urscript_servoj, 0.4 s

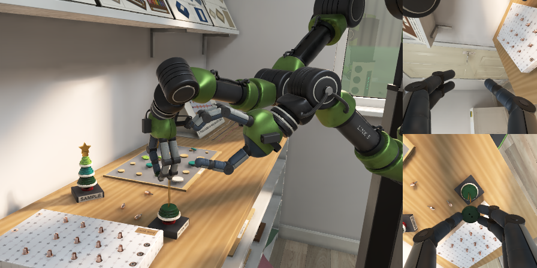R joints -42 46 56 -41 -104 -93, 598 150 962, -1 1 -100, -57 82 1, 25, tips 0 -21 145, 12 22 146, -12 20 147. L joints 15 -16 144 0 -85 0, 507 338 1092, 96 26 -13, -13 -3 -99, 53, tips 0 35 145, 12 -35 146, -12 -35 146. Torso joints 641. Base. Camera 512 907 1265, -1 -96 -26, -100 0 4
servoj([-0.7293, 0.8074, 0.9777, -0.7086, -1.8110, -1.6172]) # right
rq_move(205) # right
set_thumb([0.000, -0.021, 0.145]) # right
set_index([0.012, 0.022, 0.146]) # right
set_middle([-0.012, 0.020, 0.147]) # right
servoj([0.2674, -0.2759, 2.5089, 0.0019, -1.4889, -0.0037]) # left
rq_move(148) # left
set_thumb([0.000, 0.035, 0.145]) # left
set_index([0.012, -0.035, 0.146]) # left
set_middle([-0.012, -0.035, 0.146]) # left
set_torso([0.641])
set_base([0.000, 0.000, 0.0000])

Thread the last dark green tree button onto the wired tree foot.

servoj([-0.7320, 0.7830, 1.0218, -0.7176, -1.8231, -1.6263]) # right
rq_move(235) # right
set_thumb([0.000, -0.007, 0.139]) # right
set_index([0.012, 0.008, 0.141]) # right
set_middle([-0.012, 0.008, 0.142]) # right
rq_move(147) # left
set_thumb([0.000, 0.036, 0.145]) # left
set_index([0.012, -0.034, 0.146]) # left
set_middle([-0.012, -0.034, 0.146]) # left
set_base([0.000, 0.000, -0.0001])
